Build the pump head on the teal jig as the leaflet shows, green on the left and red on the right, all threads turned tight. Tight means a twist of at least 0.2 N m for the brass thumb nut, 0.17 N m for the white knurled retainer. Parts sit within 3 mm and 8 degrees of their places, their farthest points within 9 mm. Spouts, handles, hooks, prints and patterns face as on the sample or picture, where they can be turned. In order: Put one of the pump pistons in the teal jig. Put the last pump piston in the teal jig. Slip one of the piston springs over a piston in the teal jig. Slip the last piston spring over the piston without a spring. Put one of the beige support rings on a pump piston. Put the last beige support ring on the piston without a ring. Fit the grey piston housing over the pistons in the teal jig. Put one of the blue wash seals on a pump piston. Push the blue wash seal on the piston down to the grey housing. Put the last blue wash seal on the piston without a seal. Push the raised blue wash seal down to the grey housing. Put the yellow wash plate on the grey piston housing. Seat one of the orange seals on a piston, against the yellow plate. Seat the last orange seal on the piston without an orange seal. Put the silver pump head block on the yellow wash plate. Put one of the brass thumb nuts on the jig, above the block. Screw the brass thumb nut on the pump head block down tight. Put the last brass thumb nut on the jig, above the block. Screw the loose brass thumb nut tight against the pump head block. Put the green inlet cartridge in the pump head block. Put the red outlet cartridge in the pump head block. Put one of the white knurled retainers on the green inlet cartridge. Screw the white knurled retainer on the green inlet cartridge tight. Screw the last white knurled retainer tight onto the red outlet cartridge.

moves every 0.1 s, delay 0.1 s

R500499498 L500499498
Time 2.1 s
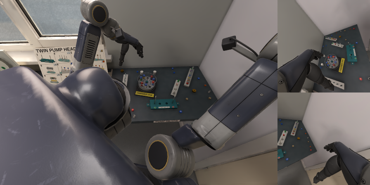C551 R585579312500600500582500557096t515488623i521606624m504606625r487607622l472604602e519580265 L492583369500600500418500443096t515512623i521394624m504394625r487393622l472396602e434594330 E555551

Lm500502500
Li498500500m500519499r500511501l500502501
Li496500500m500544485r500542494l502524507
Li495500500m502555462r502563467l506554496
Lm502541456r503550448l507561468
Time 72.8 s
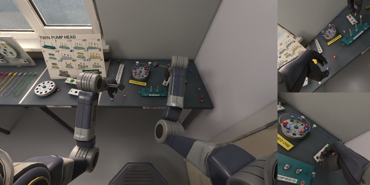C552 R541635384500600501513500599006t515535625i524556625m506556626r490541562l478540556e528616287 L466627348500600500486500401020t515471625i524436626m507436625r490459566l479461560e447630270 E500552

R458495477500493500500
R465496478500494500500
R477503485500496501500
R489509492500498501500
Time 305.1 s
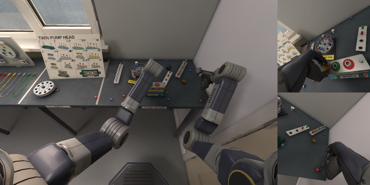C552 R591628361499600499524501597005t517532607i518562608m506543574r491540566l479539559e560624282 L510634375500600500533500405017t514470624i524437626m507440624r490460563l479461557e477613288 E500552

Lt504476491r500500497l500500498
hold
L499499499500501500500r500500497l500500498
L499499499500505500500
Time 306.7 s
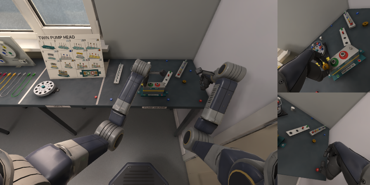C552 R592628361499600499524501597005t517532607i518562608m506543574r491540566l479539559e560624283 L510634375500600500488500401014t519469624i527437626m505443624r490457556l478458551e472617287 E500552

L506499498500513500500
L507499498500513499500
L508498497500512499500t495468485
L508498497500508499500
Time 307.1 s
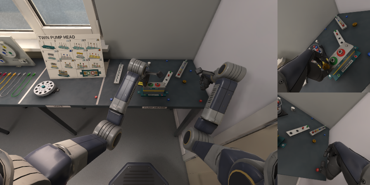C552 R592628361500600499524501597005t517532607i518562608m506543574r491540566l479539559e560624282 L510634375500600500469500405013t521469624i527437626m505444624r490457556l478458551e470617288 E500552

hold
hold
L505498497t497475491i495517494m501506497
L503498498t498491498i498506499m500502499
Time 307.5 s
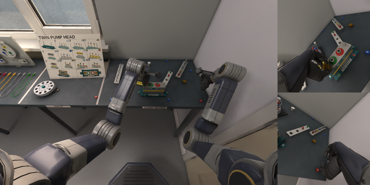C552 R592628361500600499524501597005t517532607i518562608m506543574r491540566l479539559e561624282 L510634375500600500466500406013t521469624i527437626m505444624r490457556l478458551e470617288 E500552

L503499498t500501500i500499500m500499500
Lt499502500i501498500m500498500
Lt499503499i501497499m500496500
Lt499504499i500497499m500495500
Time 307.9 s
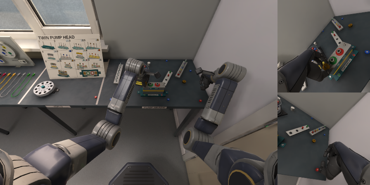C552 R592628361499600499524501597005t517532607i518562608m506543574r491540566l479539559e560624282 L510634375500600500465500406017t521471624i527435626m504443624r490457556l478458551e469617288 E500552

Lt497506500i498495499m501488501r500502504l500502504
Lt496503501i497497500m501489501r500501504l500501503
Lt496501501m502490501r500502507l501502505
Lt497499500m501498500l500500503
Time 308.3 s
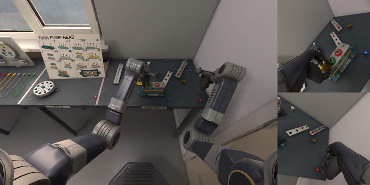C552 R591628361499600499524502597005t517532607i518562608m506543574r491540566l479539559e560624282 L511634375500600500464500407030t518476624i526430625m505432625r490459559l478460554e469617288 E500552

L497499499i499501500r499500504l500500503
L497499499t499500500m500503500r500500502l500500502
Lr500500502
Ll501500501
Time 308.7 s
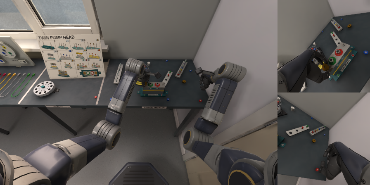C552 R592628361499600499524502597005t517532607i518562608m506543574r491540566l479539559e560624282 L510634375500600500464500407030t516475624i524431625m506430625r490459564l478460557e469617288 E500552

Lr500500501l501500501
hold
L499499499500490500500l500501501
L499499499500471500500
L500499499500458501500
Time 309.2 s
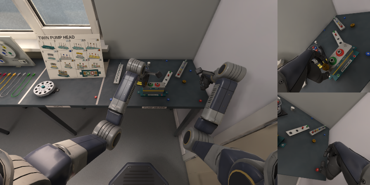C552 R592628361499600499524502597005t517532607i518562608m506543574r491540566l479539559e560624282 L510634375500600499476500403030t515476624i524431625m506431625r490459566l479461559e469617288 E500552

L500499499500454501500
L499499499501464501500
L499498500501483500500
hold
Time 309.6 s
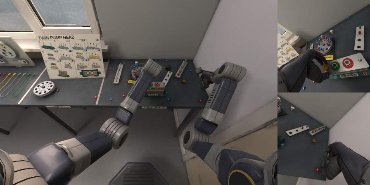C552 R591628361499600499524502597005t517532607i518562608m506543574r491540566l479539559e559624282 L510634375500600500532500405030t515476624i524431625m506431625r490460566l478461559e477613288 E500552

L498500499500500500500
L499500498
Lt500495500i500505500m500505500
L500500498500500500500
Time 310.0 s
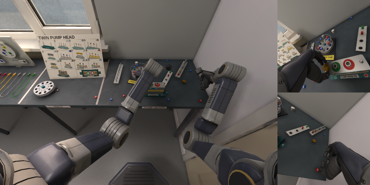C552 R591628361499600499524501597005t517532607i518562608m506543574r491540566l479539559e560624282 L510634375500600500532500405028t516475624i524432625m506432625r490460566l478461559e478613288 E500552

L499501498i500505500m500505500
Lt499496500i500505500m501505500
Lt499501500i500501500m501505500
Lm500502500
Lt501487496i499508497m499505497r500500499l500500499
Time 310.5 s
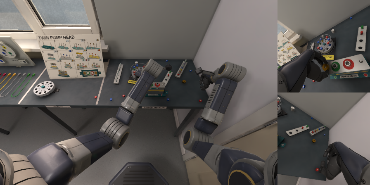C552 R591628361499600499524502597005t517532607i518562608m506543574r491540566l479539559e560624282 L510634375500600500532500405021t515473624i524435626m506438626r490460566l478461559e477613288 E500552

Lt502474491i498514495m499511494r500500497l501500497
Lt503473490i497515495m499512494
Lt502477492i497513496m500510496r500500497l501499497
Lr500500497l501499498
Li498514496l500499498
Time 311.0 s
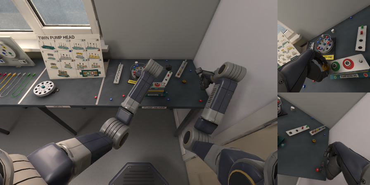C552 R591628361499600499524502597005t517532607i518562608m506543574r491540566l479539559e560624282 L510634375500600500532500405017t515470624i524436625m506439625r490460562l479460556e477613288 E500552

Lr500500497l500500498
hold
Lr500499497l500499498
L500499498
hold
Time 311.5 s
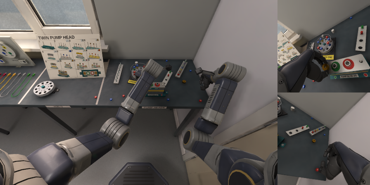C552 R591628361499600499524502597005t517532607i518562608m506543574r491540566l479539559e560624282 L510634375500600500532500405017t515470624i524437626m506439625r490459559l479460553e477613288 E500552

Lt503476491i497515495m499511495r499499498l500499499
Lt503472489i497516494m499513494
Lt503469487i497518493m499514493l500499499
L500499498500501500500t504468487i497519493m500515493r500499499
L500499498500505500500
L500499498500509500500t504469486
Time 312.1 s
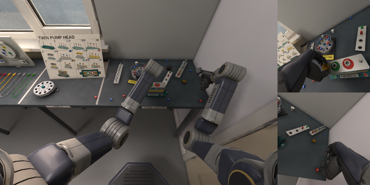C552 R592628361499600499524502597005t517532607i518562608m506543574r491540566l479539559e560624282 L510634374500600500530500405016t515469624i524437626m507439625r490457556l478458551e477613288 E500552

L500499499500511500500
L500499499500512500500
L501499499500513499500
L502499499500513499500
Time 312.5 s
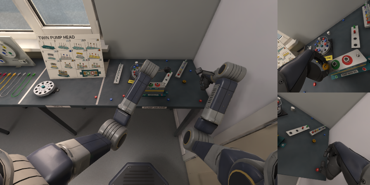C552 R592628361499600499524501597005t517532607i518562608m506543574r491540566l479539559e560624282 L510634375500600500514500401016t516469624i524436626m507440624r490457556l478458551e475615287 E500552

L502499499500512499500
L503499498500512500500t502469487i497521492m498512494
L504499498500513500500
L505499498500513499500
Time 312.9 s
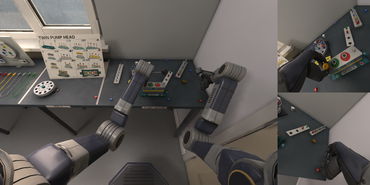C552 R592628361499600499524502597005t517532607i518562608m506543574r491540566l479539559e560624282 L510634375500600500497500400015t517469624i525436626m505442624r490457556l478458551e473616287 E500552

L505499498500513499500t501469486m501509495
L504499498500513500500t502469486i495521492m501512495
L504498499500513500500t505471487i495517494m500513494
L505498498500513499500
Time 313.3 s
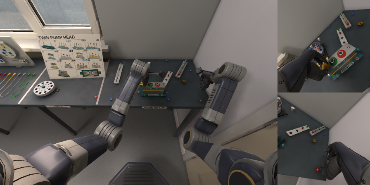C552 R592628361500600499524501597005t517532607i518562608m506543574r491540566l479539560e560624282 L510635375499600499479499402009t516465623i525439625m505444624r490457556l478458551e471617287 E500552

L505498498500513499500t503470486i496519493
L505498498501512499500
hold
L506499497500504500500
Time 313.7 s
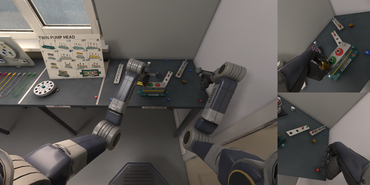C552 R592628361500600499524501597005t517532607i518562608m506543574r491540566l479539560e560624282 L511634375500600500466500406009t518465624i526437626m503445624r490457556l478458551e470617288 E500552

Lt499469485i495521492m502511494
L507499497
Lt498476490i496517494m502509495e505498500
L506499498t499491497i498506498m500503498
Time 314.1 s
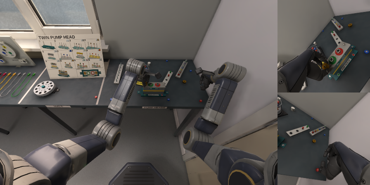C552 R592628361500600499524501597005t517532607i518562608m506543574r491540566l479539560e561624282 L510634375500600500465500406011t519467624i526436626m504444624r490457556l478458551e470617287 E500552

L505499498t499500500i499500500m499500500
L505499498t499501500i500499500m499498500
Lt499501500i500498500m500497500
Lt500502499i500497499m500496499
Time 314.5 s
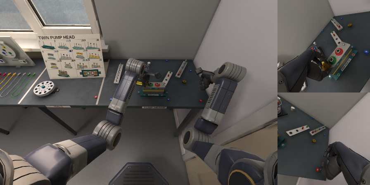C552 R592628361500600499524501597005t517532607i518562608m506543574r491540566l479539560e560624282 L510634375500600500465500406017t519470624i526434626m502442624r490457556l478458551e470617288 E500552

L504499499t498507499i499494499m500489500r500502504l501502502
Lt496508500i499494499m502487501r500501504l500501503
Lt497504501i498498500m505489501r500502507l500502505
Li498501500m503497501l500501503
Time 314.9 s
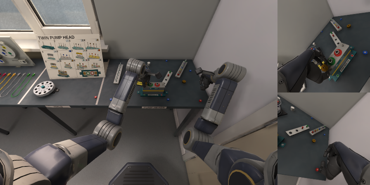C552 R591628361499600499524502597005t517532607i518562608m506543574r491540566l479539560e560624282 L511634375500600500464500407033t516477624i525428625m504429625r490459560l478459554e470617288 E500552

L498499499t499499500i499502500m502501500r500500504
L497499499i500502500r500500502l500500502
L497499499r500500502
Lm500501500r500500502
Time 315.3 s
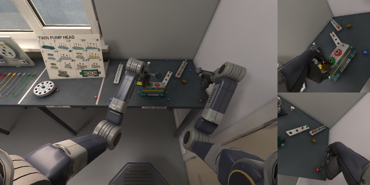C552 R592628361499600499524501597005t517532607i518562608m506543574r491540566l479539560e560624282 L511634375500600500464500407031t515476624i524431625m506430625r490460564l478460557e470617288 E500552

Ll500500502
Lr500500501
hold
L499499499500489500500l501501501
L499499499500471500500
L500499499500458500500
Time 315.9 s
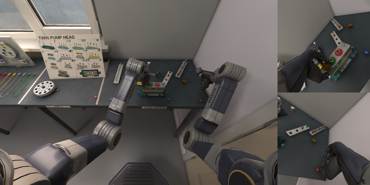C552 R592628361499600499524502597005t517532607i518562608m506543574r491540566l479539560e560624282 L510634375500600499476499403030t515476624i524431625m506431625r490460566l479461560e472617287 E500552

L500499499501454501500
L499499499501464501500
L499499500501482500500
hold
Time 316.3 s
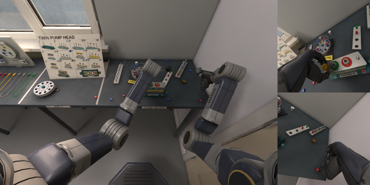C552 R591628361499600499524502597005t517532607i518562608m506543574r491540566l479539560e559624282 L510634375500600500531500405030t515476624i524431625m506431625r490460566l479461560e478613288 E500552

hold
hold
L499499498
Lt500497500i500505500m500504500
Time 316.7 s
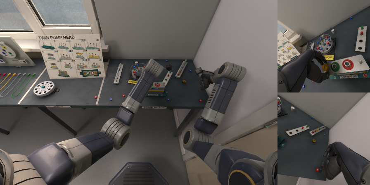C552 R591628361499600499524501597005t517532607i518562608m506543574r491540566l479539560e560624282 L511634375501600500533500406030t515476624i524431625m506431625r490460566l479461560e478613288 E500552

L498499499t500496500
L497499499t500496500i500506500m500505500
Lt500496500i500506500m500505500
Li499501500
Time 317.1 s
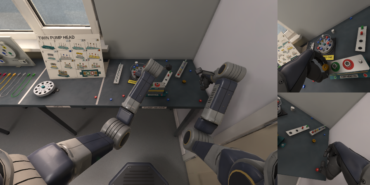C552 R591628361499600499524502597005t517532607i518562608m506543574r491540566l479539560e560624282 L510634375501600500533500405023t515472624i524435626m506435625r490460566l479461560e478613288 E500552

Lt500501500m500505500
Lt500495499i499506498m500502499
Lt501481494i498514496m500508496r500500498l500500498
Lt503469488i497519494m499513493r500500497
Lt504466486i497520493m499515493l501500497
